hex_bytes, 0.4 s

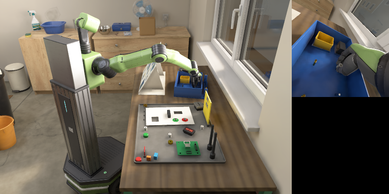R 334 784 1542, 3 100 5, 52 -6 85, 6, tips 14 36 124, 24 55 125, 6 59 125, -10 43 56. Base. Camera 825, -1 49 87, 100 2 0

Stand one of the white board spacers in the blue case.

7FC7F28987FC8158A4FFF800800800800800800800800800800800800800800800
